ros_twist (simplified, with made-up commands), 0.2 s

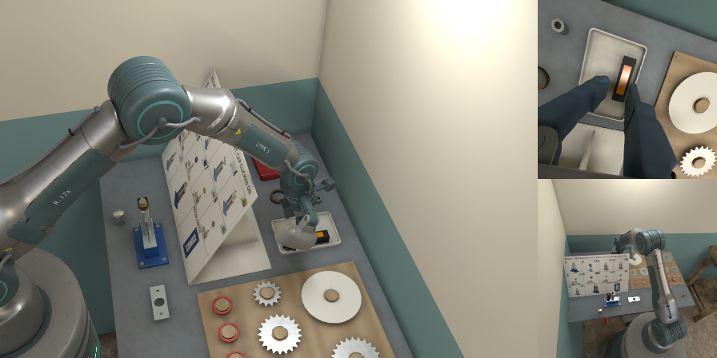R 578 364 50, 19 7 -98, 37 -93 0, 29. Base. Camera 559 -493 1145, -6 68 -73, 99 13 4

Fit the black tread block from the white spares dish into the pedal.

twist: {linear: {x: 0.011, y: -0.012, z: -0.042}, angular: {x: 0.00, y: 0.01, z: -0.09}}
gripper: {position: 0.029}
cmd_vel: {linear: {x: 0.000, y: 0.000}, angular: {z: 0.00}}
